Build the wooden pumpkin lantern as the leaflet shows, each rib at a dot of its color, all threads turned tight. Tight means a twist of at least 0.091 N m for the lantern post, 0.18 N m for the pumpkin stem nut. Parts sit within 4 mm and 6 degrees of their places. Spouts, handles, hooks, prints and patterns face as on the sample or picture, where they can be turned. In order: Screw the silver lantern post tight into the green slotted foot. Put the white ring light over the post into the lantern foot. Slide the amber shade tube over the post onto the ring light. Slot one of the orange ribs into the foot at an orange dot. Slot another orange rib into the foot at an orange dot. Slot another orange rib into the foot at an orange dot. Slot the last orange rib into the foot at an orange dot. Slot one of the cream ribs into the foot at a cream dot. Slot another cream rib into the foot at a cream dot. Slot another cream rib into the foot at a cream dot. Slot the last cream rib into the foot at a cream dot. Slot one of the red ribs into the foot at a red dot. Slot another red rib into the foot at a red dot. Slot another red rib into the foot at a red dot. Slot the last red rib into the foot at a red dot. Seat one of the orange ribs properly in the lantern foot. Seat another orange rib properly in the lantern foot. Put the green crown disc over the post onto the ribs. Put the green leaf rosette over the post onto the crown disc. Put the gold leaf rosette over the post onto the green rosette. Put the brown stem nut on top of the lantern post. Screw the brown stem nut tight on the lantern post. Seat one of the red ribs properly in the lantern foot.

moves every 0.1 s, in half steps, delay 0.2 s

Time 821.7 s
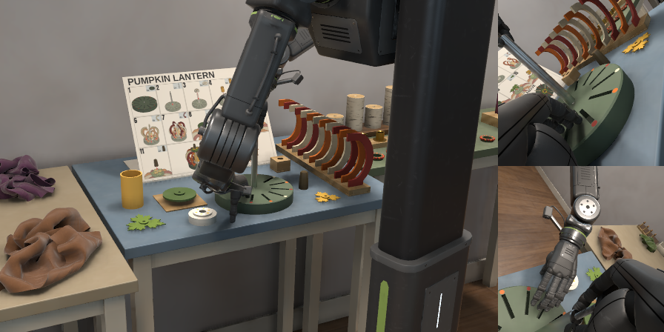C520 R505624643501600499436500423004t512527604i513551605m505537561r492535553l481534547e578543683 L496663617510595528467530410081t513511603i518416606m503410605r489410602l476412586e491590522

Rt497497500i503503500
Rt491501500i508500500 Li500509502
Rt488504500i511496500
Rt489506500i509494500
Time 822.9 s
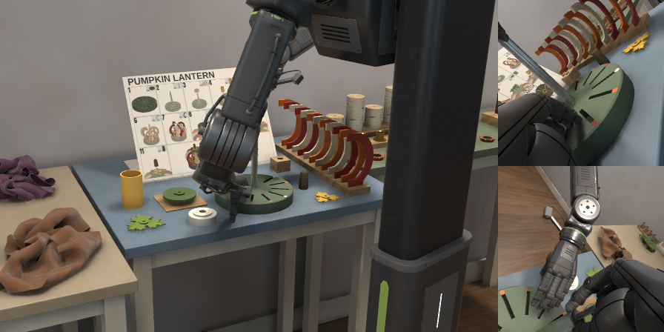C520 R505624643501600499436500423000t504531604i521548606m505537561r492535553l481534547e578543683 L496663617510595528467530410081t513511603i517416605m503410605r489410602l476412586e491590522

Rt509506498i496494497 Li500509502
Ri496493497
Rt508508497 Li501507501
Li501505501
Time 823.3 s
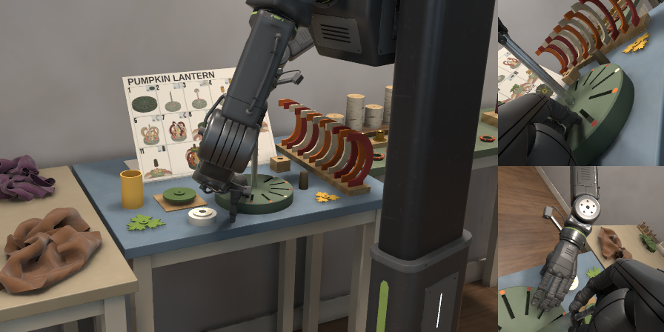C520 R505624643501600499436500423003t508528604i517550605m505537561r492535553l481534547e578543683 L496663617510595528467530410081t513511603i517416606m503410605r489410602l476412586e491590522

Rt503499500i498501500 Li501504501
Rt502496500i498503500 Li501503500
R502500501t502495500i498505500 Li501502500
Rt499496500i501503500 Li501501500
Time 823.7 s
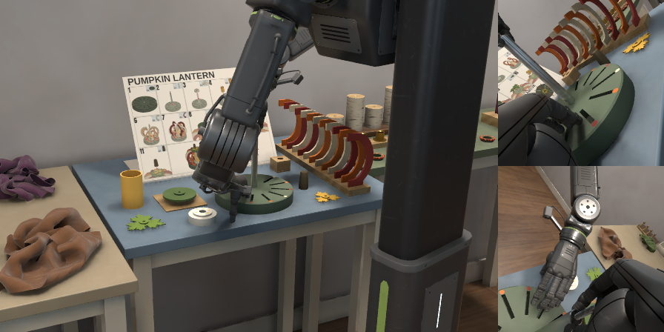C520 R505624643501600499436500423004t512527604i514551606m505537561r492535553l481534547e578543683 L496663617510595528467530410081t513511603i518416606m504411605r489410602l476412586e491590522

Rt493499500i506501500 Li501500500m499505502
Rt489503500i511497500 Li501500500
Rt488506500i511495500 Li501499500
Rt493507500i506494500 Li501499500
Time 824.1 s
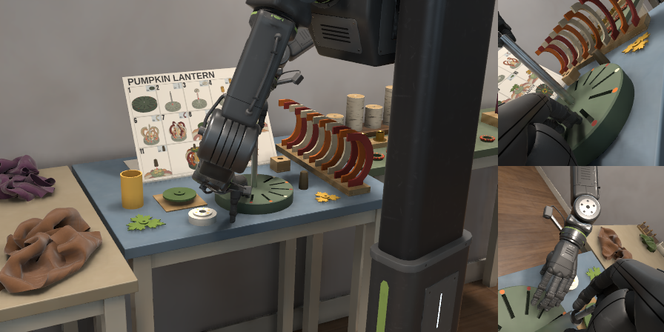C520 R505624643501600499436500423011t511523604i515555606m505537561r492535553l481534547e578543683 L496663617510596528467530410081t513511603i518415606m504410605r489410602l476412586e491590522

Rt501508500i500493499 Li500499499
Rt506509499i495491498 Li500499499
Rt508509498i495491497 Li500499499
Rt507505499i496494498 Li501498499
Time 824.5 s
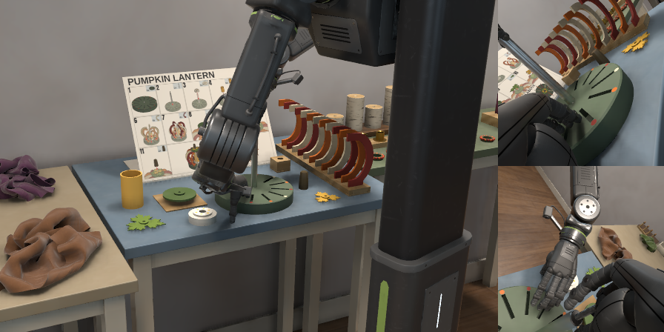C520 R505624643501600499436500423000t502531605i524548605m505537561r492535553l481534547e578543683 L496663616510595528467530410081t513511603i518413605m503409605r489410602l476412586e491590522

Ri497495498 Li501497499m499507501
Rt508504499i497495498
Rt508504499i496495498 Li501496499m499508502
Rt509505498i496494497
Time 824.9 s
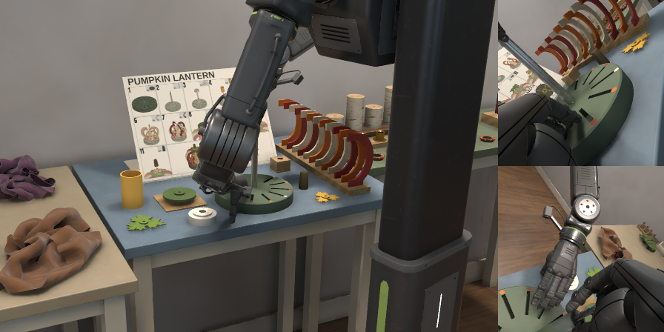C520 R505624643501600499436500423000t504531604i521548605m505537561r492535553l481534547e578543683 L496663616510596528467530410081t513511603i518413605m503409605r489410602l476412586e491590522

Rt509506498i495494497
Rt509507497i496493497 Lm500509503
R502500501
Rt507509497 Li499501500m500510503
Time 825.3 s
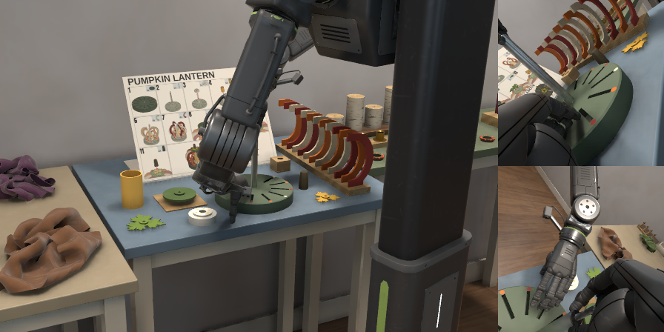C520 R505624643501600499436500423003t508528604i516550605m505537561r492535553l481534547e578543683 L496663616510596528467529410081t513511603i518410604m503409604r489410602l476412586e491590522

Rt503498500i499502500
Rt502495500i499505500
Rt501495500 Lm499510503
Rt496498500i504503500 Lm499511503
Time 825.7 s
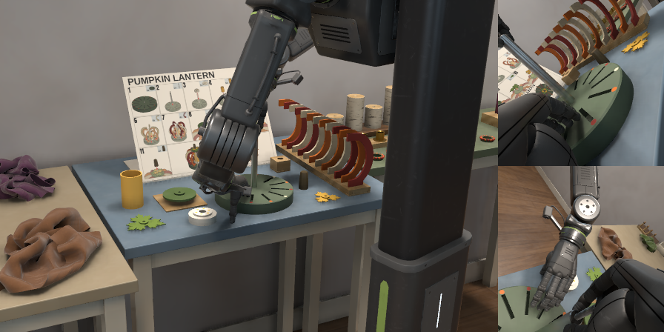C520 R505624643501600499436500423006t512526604i513552605m505537561r492535553l481534547e578543683 L496663617510596528467530410081t513511603i518410604m504409605r489410602l476412586e491590522

Rt490501500i509499500
Rt487505500i511496500
Rt491507500i508494500
Rt498508499i503493499 Lm500511503
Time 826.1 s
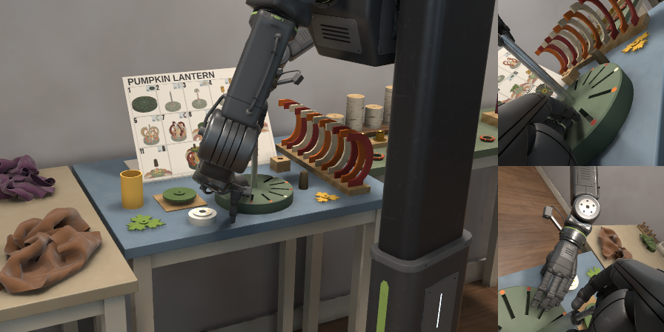C520 R505624643501600499436500423010t507523604i519555605m505537561r492535553l481534547e578543683 L496663617510596528467530410081t513511603i518410604m503409605r489410602l476412586e491590522

Rt504509499i497491498 Lm500512503
Rt508509499i495490498
Rt508505500i496494499
hold
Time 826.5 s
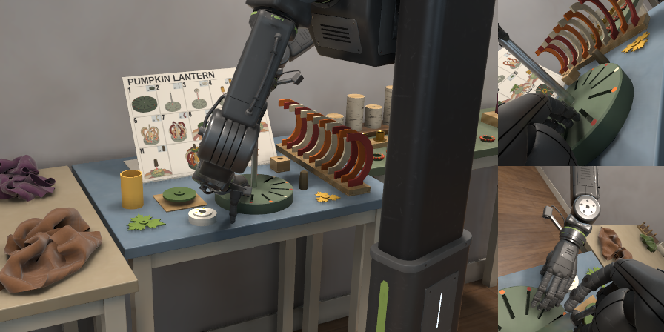C520 R505624643501600499436500423000t502532604i523547605m505537561r492535553l481534547e578543683 L496663617510595528467530410081t513511603i518410604m503409605r489410602l476412586e491590522

Rt507504499i496495498
Rt508505498i496495497
Rt509505498i496495497 Lm499513503
Rt509506498i496494497
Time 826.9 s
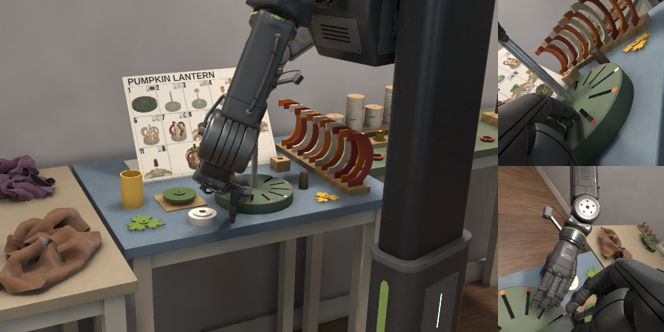C520 R505624643501600499436500423000t504530604i520547606m505537561r492535553l481534547e578543683 L496663617510595528467530410081t513511603i518410604m503409605r489410602l476412586e491590522

Rt509507498i496494497
Rt509508498
Ri498492498 Lm500513503
Rt504499500i498501500
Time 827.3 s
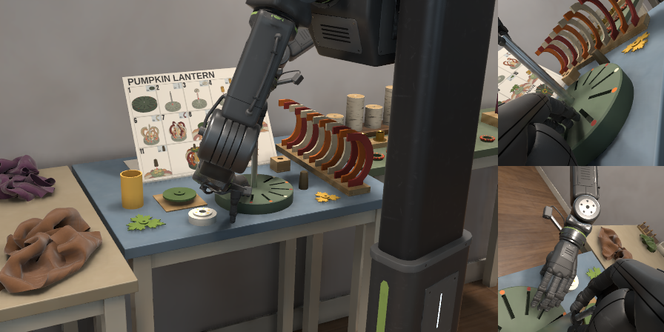C520 R505624643501600499436500423003t509528604i515551605m505537561r492535553l481534547e578543683 L496663617510595528467530410081t513511603i518410604m503410605r489410602l476412586e491590522

Rt503496500i499504500
Rt501495500i499505500
Rt498497500i502503500
Rt492499500i507500500
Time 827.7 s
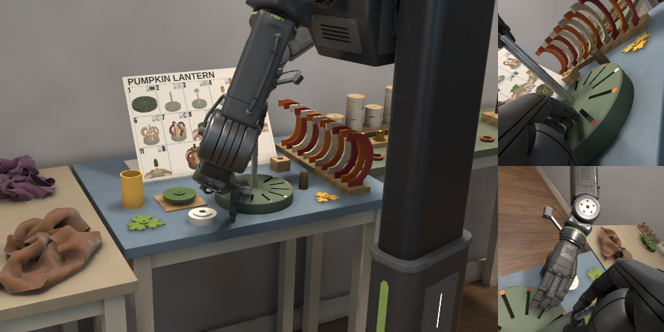C520 R505624643501600499436500423008t513525605i513553605m505537561r492535553l481534547e578543683 L496663617510595528467530410081t513511603i518410604m503410605r489410602l476412586e491590522

Rt488503500i511496500
Rt489506500i511494500 Lm500514502
Rt495507499i505494499
Rt502509499i498492499
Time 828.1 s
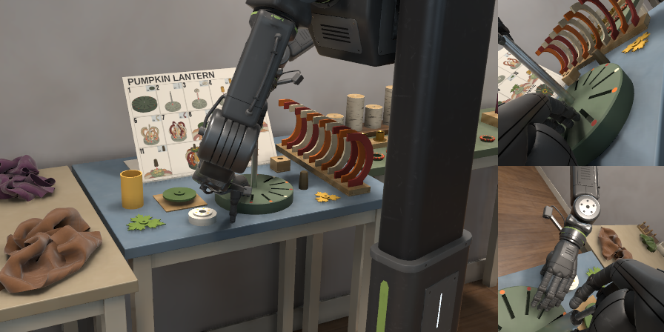C520 R505624643501600499436500423009t504524605i521553606m505537561r492535553l481534547e578543683 L496663617510595528467530410081t513511603i518410604m503410605r489410602l476412586e491590522

Rt507510499i495491498
Rt508506499i495493498
Rt507504499
Rt507504499
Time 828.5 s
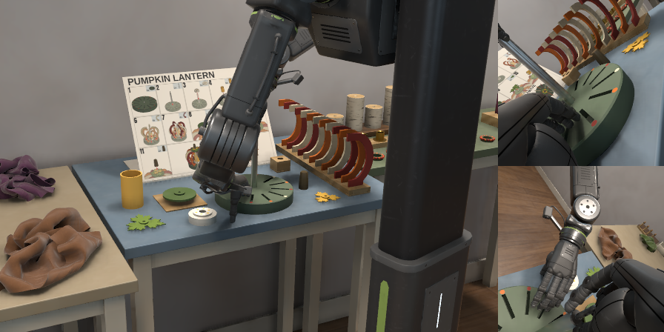C520 R505624643501600499436500423000t503532604i522547605m505537561r492535553l481534547e578543683 L496663617510595528467530410081t513511603i518410604m503410605r489410602l476412586e491590522

Rt508504499i497495498 Lm499513503
Ri496495498
Rt508505498i495494497
Rt509506498
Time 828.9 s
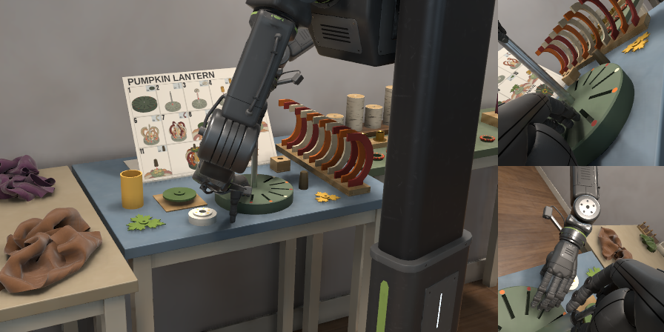C520 R505624643501600499436500423000t505530604i520548606m505537561r492535553l481534547e578543683 L496663617510595528467530410081t513511603i518410604m503410605r489410602l476412586e491590522

Ri496493497 Lm500514503
Rt508508497
Rt504500500i498501500
Rt503498500i499503500
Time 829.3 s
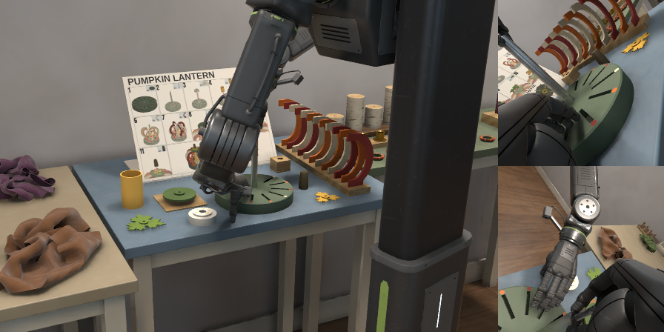C520 R505624643501600499436500423004t510527605i514551605m505537561r492535553l481534547e578543683 L496663617510595528467530410081t513511603i518410604m503410605r489410602l476412586e491590522

Rt502495500i499505500
Rt500496500i501504500
Rt494498500i505502500
Rt489502500i509498500
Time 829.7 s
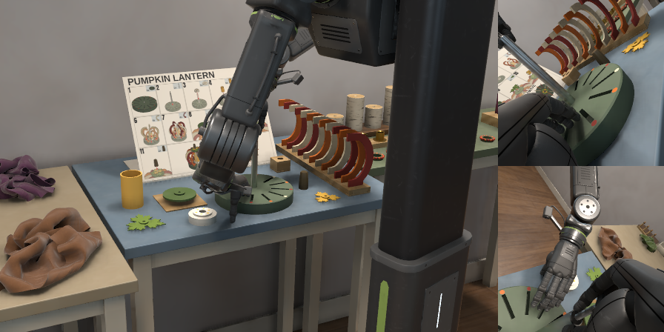C520 R505624643501600499436500423009t513524605i513554605m505537561r492535553l481534547e578543683 L496663617510595528467530410081t513511603i518410604m503410605r489410602l476412586e491590522

Rt488506500i511495500
Rt492507500i507493500
Rt499508499i501493499
Rt505509499i496491498
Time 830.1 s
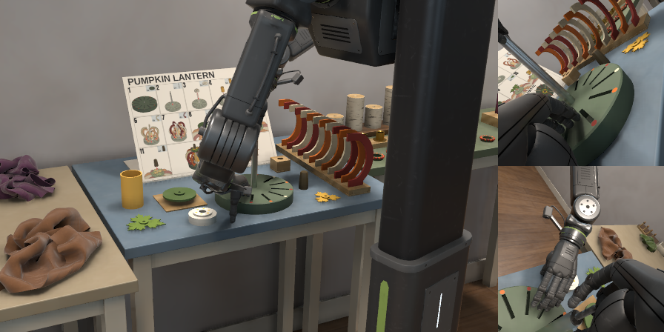C520 R505624643501600499436500423007t502526605i523553606m505537561r492535553l481534547e578543683 L496663617510595528467530410081t513511603i518410604m503410605r489410602l476412586e491590522

Rt508509498i495491497
Rt508505499i497494498
Ri497495498
Rt508504499i497495498
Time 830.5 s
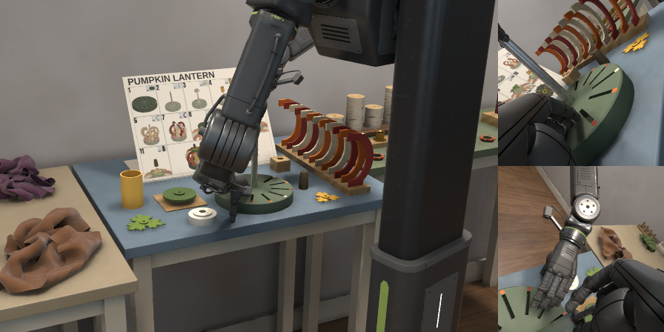C520 R505624643501600499436500423000t503532604i522547605m505537561r492535553l481534547e578543683 L496663617510595528467530410081t513511603i518410604m503410605r489410602l476412586e491590522

Rt508504499i496495498 Lm500515502
Rt509505499i496494498
Rt509506498i495494497
Rt509507498
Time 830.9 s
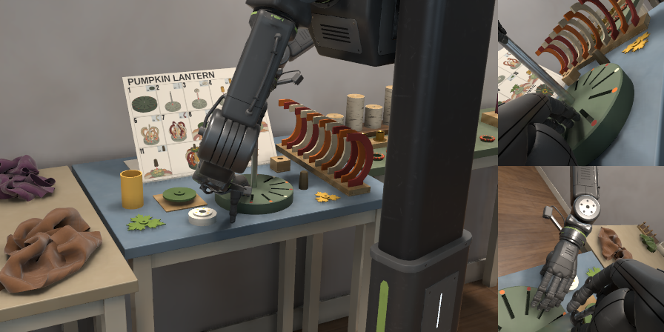C520 R505624643501600499436500423000t505530604i520549605m505537561r492535553l481534547e578543683 L496663617510595528467530410081t513511603i518410604m503410605r489410602l476412586e491590522

Rt508507497i497493497
Rt507508497
Rt503498500i498501500 Lm499514502
Rt503495500i499504500
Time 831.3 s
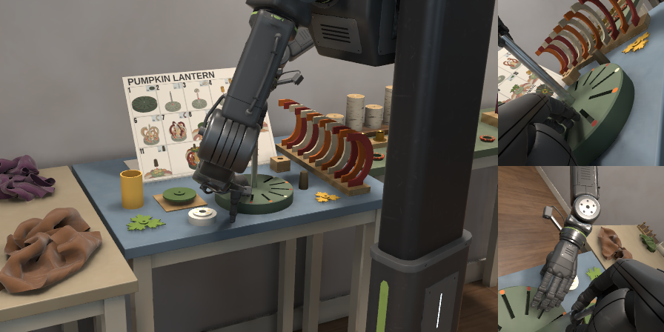C520 R505624643501600499436500423004t511528604i514551605m505537561r492535553l481534547e578543683 L496663617510595528467530410081t513511603i518410604m504410605r489410602l476412586e491590522

R502500501t501495500i499505500
Rt497497500i503503500
Rt491500500i508500500 Lm500514503
Rt488504500i511496500
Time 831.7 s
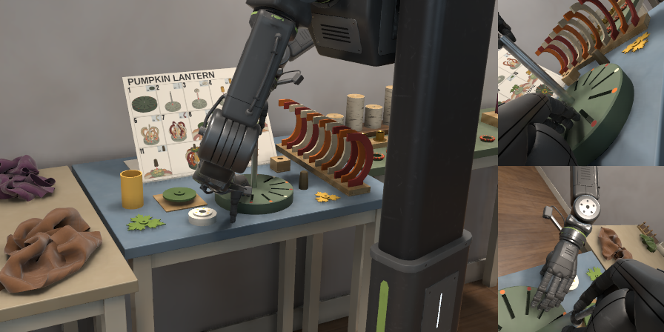C520 R505624643501600499436500423010t513523604i513555605m505537561r492535553l481534547e578543683 L496663617510595528467530410081t513511603i518410604m503410605r489410602l476412586e491590522

Rt490506500i510494500
Rt496508500i504493500
Rt503509499i498492498
Rt507510499i494490498
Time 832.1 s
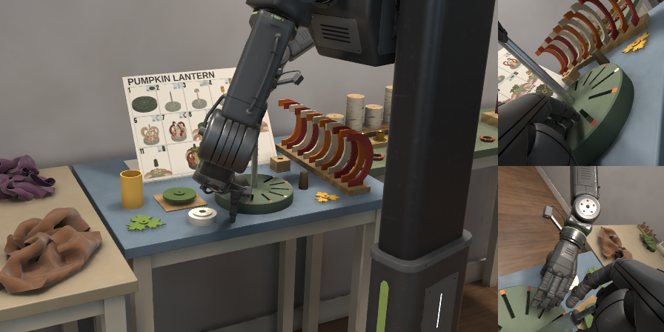C520 R505624643501600499436500423005t501526604i525551605m505537561r492535553l481534547e578543683 L496663617510595528467530410081t513511603i518410604m503410605r489410602l476412586e491590522

Rt508506499i495493498
Ri496495498
Rt508504499
Ri497495498
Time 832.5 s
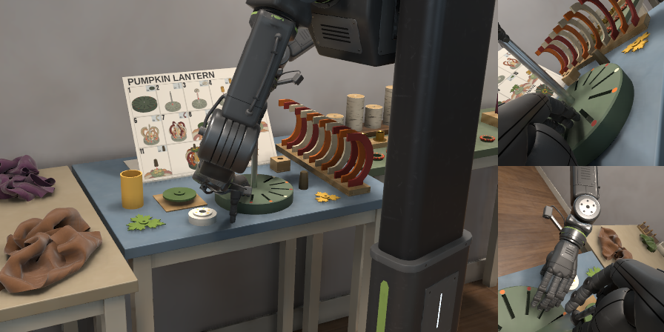C520 R505624643501600499436500423000t503532604i522547605m505537561r492535553l481534547e578543683 L496663617510595528467530410081t513511603i518410604m503410605r489410602l476412586e491590522

Rt508505498i496495497
Rt509505498i496494497 Lm500515503
Rt509506498i495493497
Rt509507498
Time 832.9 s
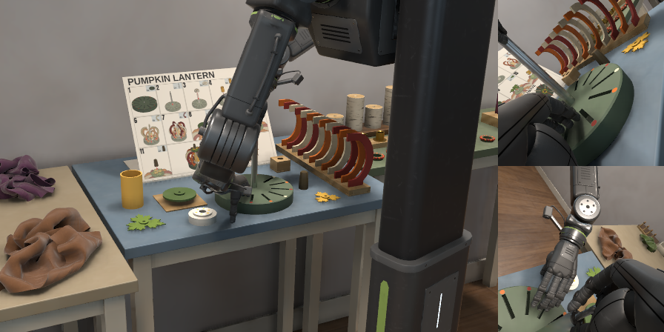C520 R505624643501600499436500423001t506529604i519549605m505537561r492535553l481534547e578543683 L496663617510595528467530410081t513511603i518410604m503410605r489410602l476412586e491590522

Ri498492498
Rt504499500i499501500
Rt502497500i499503500
Rt501495500i499505500
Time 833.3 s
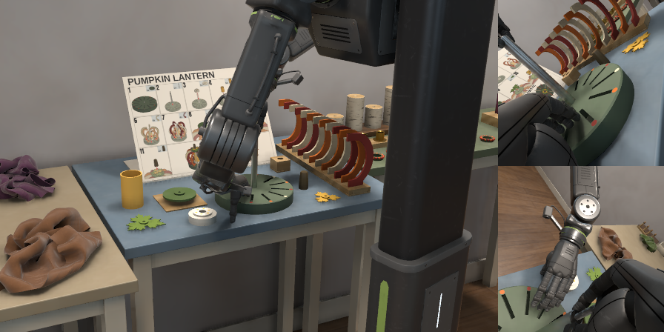C520 R505624643501600499436500423004t512527605i513551606m505537561r492535553l481534547e578543683 L496663617510595528467530410081t513511603i518410604m503410605r489410602l476412586e491590522

Rt498496500i501503500
Rt493499500i506501500
Rt489503500i511497500
Rt488506500i511495500 Lm500515502
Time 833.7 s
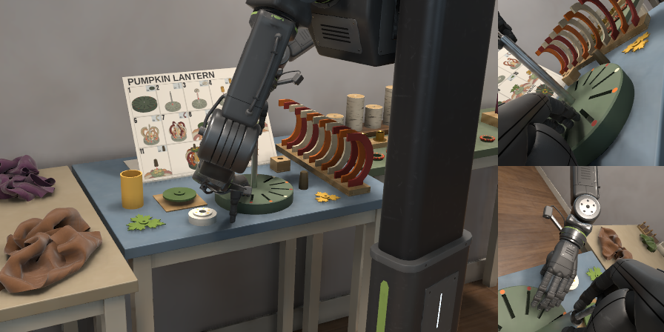C520 R505624643501600499436500423011t512523605i513555606m505537561r492535553l481534547e578543683 L496663617510595528467530410081t513511603i518410604m503410605r489410602l476412586e491590522

Rt493507499i506494499
Rt501508499i500493499
Rt506509499i495491498
Rt508509499i495491498
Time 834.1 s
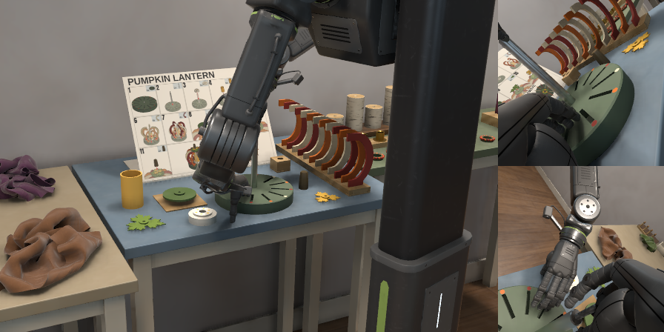C520 R505624643501600499436500423002t500528604i525550605m505537561r492535553l481534547e578543683 L496663617510595528467530410081t513511603i518410604m503410605r489410602l476412586e491590522

Rt507504499i496494498
Rt507504499
Rt507504499i496495498
Rt508505499
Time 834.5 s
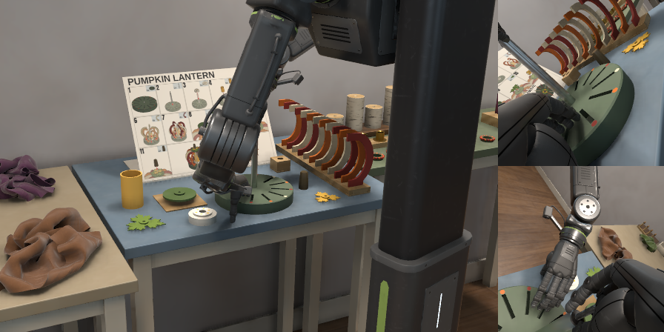C520 R505624643501600499436500423000t504531604i521547605m505537561r492535553l481534547e578543683 L496663617510595528467530410081t513511603i518410604m503410605r489410602l476412586e491590522

Rt509505498i496494497
Rt509506498i496494497
Rt509507497i496493497
hold
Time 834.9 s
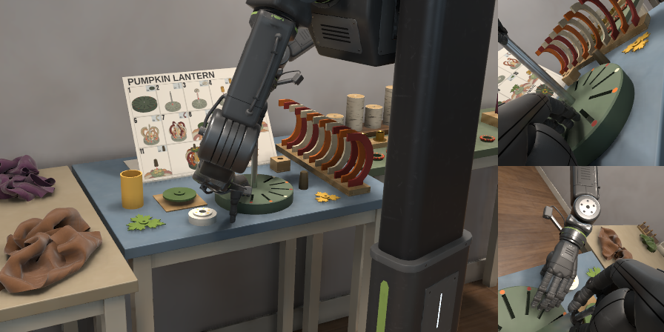C520 R505624643501600499436500423002t507529604i518550606m505537561r492535553l481534547e578543683 L496663617510595528467530410081t513511603i518410604m503410605r489410602l476412586e491590522

Rt507508497
Rt503498500i498502500 Lm499514503
Rt502495500i498505500
Rt500495500i499505500
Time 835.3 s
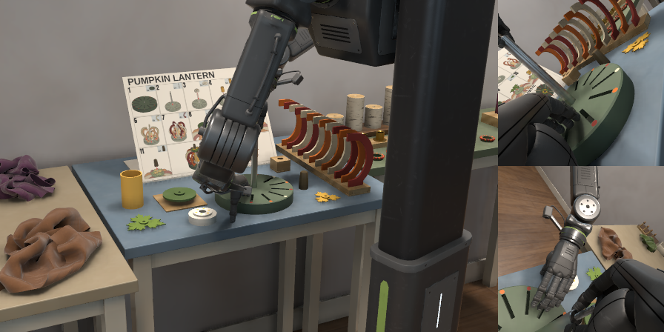C520 R505624643501600499436500423004t512527604i514551605m505537561r492535553l481534547e578543683 L496663617510595528467530410081t513511603i518410604m504410605r489410602l476412586e491590522

Rt495497500i504502500
Rt490501500i509499500
Rt488505500i511495500
Rt491507500i508494500
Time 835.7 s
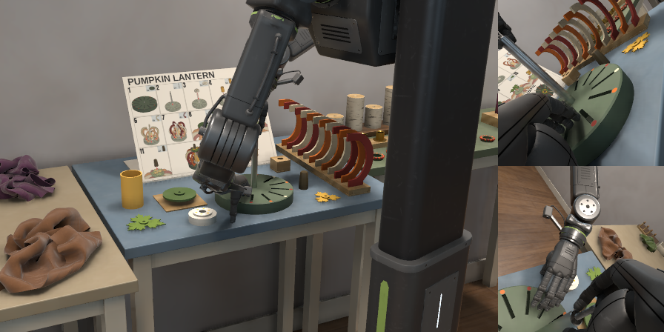C520 R505624643501600499436500423011t510522604i515555605m505537561r492535553l481534547e578543683 L496663617510595528467530410081t513511603i518410604m503410605r489410602l476412586e491590522

Rt498508500i503493499 Lm500515502
Rt504509499i497492498
Rt508509499i495491498
Rt508505500
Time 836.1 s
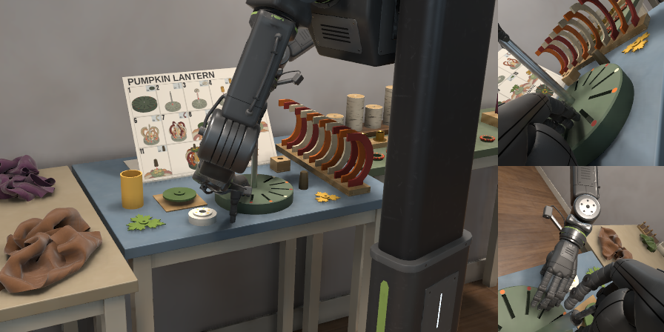C520 R505624643501600499436500423000t501530604i524548605m505537561r492535553l481534547e578543683 L496663617510595528467530410081t513511603i518410604m503410605r489410602l476412586e491590522

Ri497495498
Rt508504499i497495498
Ri496495497
Rt508505498i495494497
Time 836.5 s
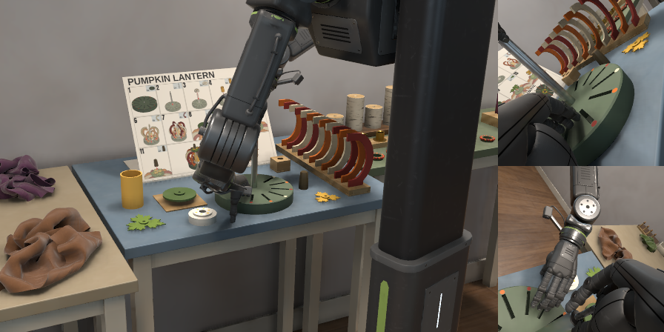C520 R505624643501600499436500423000t504531605i521547605m505537561r492535553l481534547e578543683 L496663617510595528467530410081t513511603i518410604m503410605r489410602l476412586e491590522

Rt509506498
Ri496493497
Rt508507497
Rt507508497 Lm500514503
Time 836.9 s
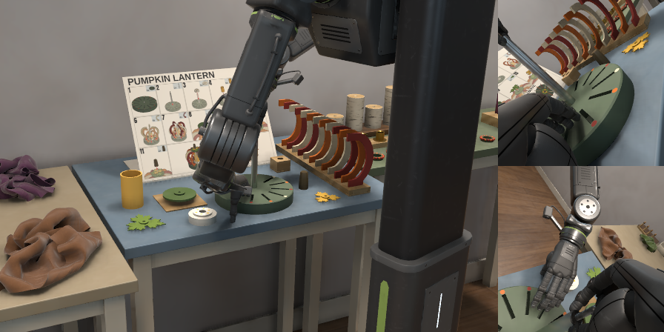C520 R505624643501600499436500423003t508528605i517550605m505537561r492535553l481534547e578543683 L496663617510595528467530410081t513511603i518410604m503410605r489410602l476412586e491590522

Rt504499500i499501500
Rt503496500i499504500
Rt502495500i499505500
Rt498497500i502503500
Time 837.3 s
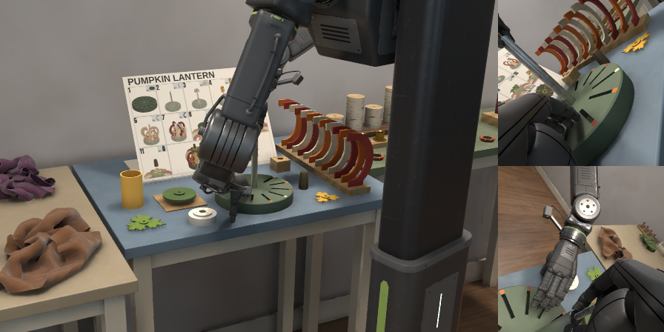C520 R505624643501600499436500423006t512526605i513552605m505537561r492535553l481534547e578543683 L496663617510595528467530410081t513511603i518410604m503410605r489410602l476412586e491590522

Rt492499500i507500500
Rt488504500i511496500
Rt488506500i510494500
Rt495507500i505494500
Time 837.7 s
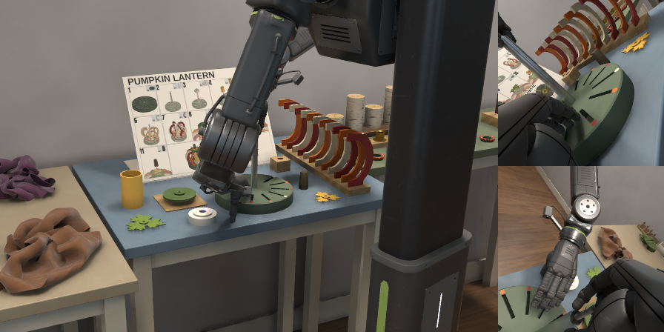C520 R505624643501600499436500423011t509523605i518555605m505537561r492535553l481534547e578543683 L496663617510595528467530410081t513511603i518410604m503410605r489410602l476412586e491590522

Rt502508499i498492499 Lm500515502
Rt508510499i495491498
Rt509506499i495493498
hold
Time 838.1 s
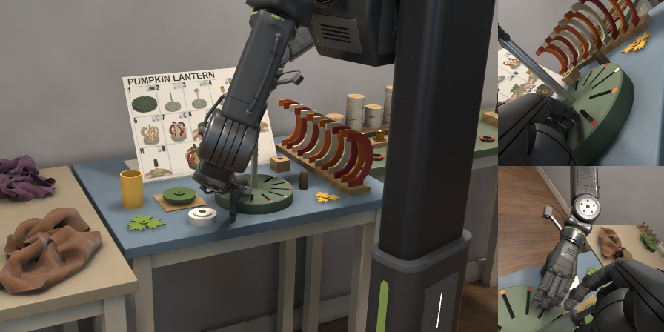C520 R505624643501600499436500423000t502531604i523547605m505537561r492535553l481534547e578543683 L496663617510595528467530410081t513511603i518410604m503410605r489410602l476412586e491590522

Ri496495498
Rt507505499
Rt508505498i496494497
Rt508506498i496494497
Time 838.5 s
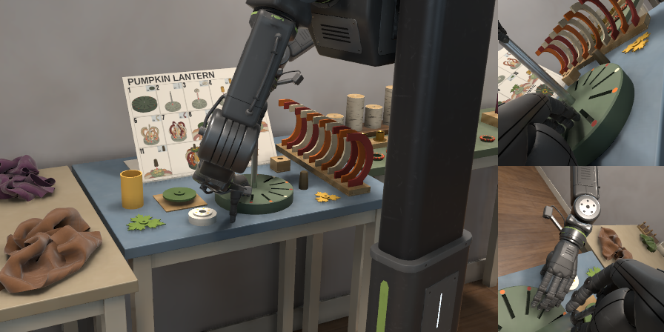C520 R505624643501600499436500423000t505530604i521548606m505537561r492535553l481534547e578543683 L496663617510595528467530410081t513511603i518410604m503410605r489410602l476412586e491590522

Rt509506498i496493497
Ri496493497
Rt507508497
Rt503499500i498500500
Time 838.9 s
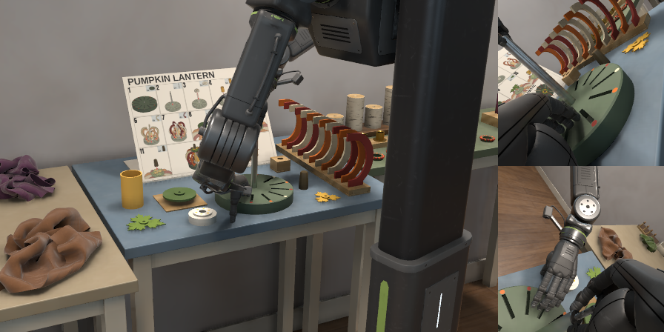C520 R505624643501600499436500423003t509528605i516551606m505537561r492535553l481534547e578543683 L496663617510595528467530410081t513511603i518410604m503410605r489410602l476412586e491590522

Rt502497500i499503500
Rt501495500i499505500 Lm500514503
Rt500496500i501504500
Rt494498500i505502500
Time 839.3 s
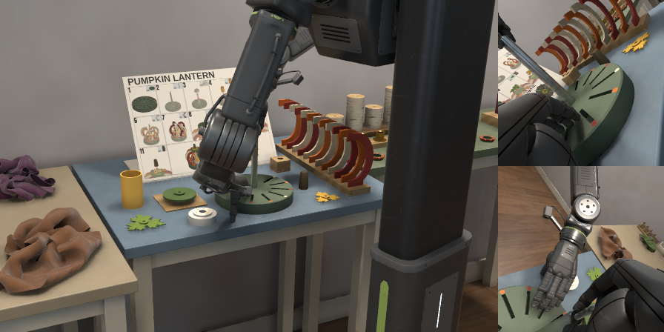C520 R505624643501600499436500423007t513525605i513553606m505537561r492535553l481534547e578543683 L496663617510595528467530410081t513511603i518410604m503410605r489410602l476412586e491590522

Rt490502500i510498500
Rt488506500i511494500
Rt492507499i507493499
Rt499508499i501492499
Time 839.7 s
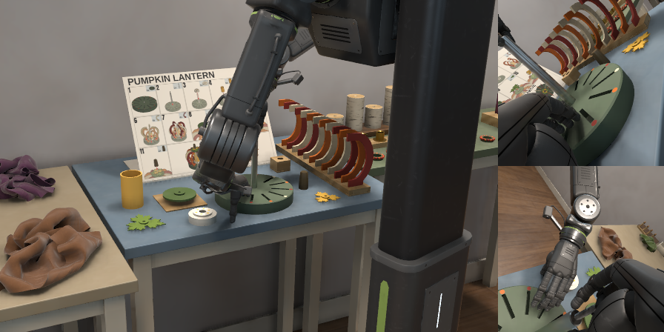C520 R505624643501600499436500423010t506523605i520555606m505537561r492535553l481534547e578543683 L496663617510595528467530410081t513511603i518410604m504410605r489410602l476412586e491590522

Rt505509499i496491498
Rt508509499i495491498
Rt508505500i496494499
Ri496495498
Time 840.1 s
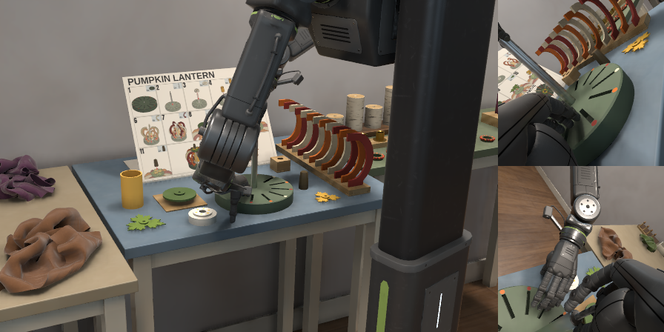C520 R505624643501600499436500423000t502531604i523547605m505537561r492535553l481534547e578543683 L496663617510595528467530410081t513511603i518410604m504410605r489410602l476412586e491590522

Rt507504499 Lm499515502
Rt508505498i496495497
Rt509505498i496494497
Rt509506498i496494497
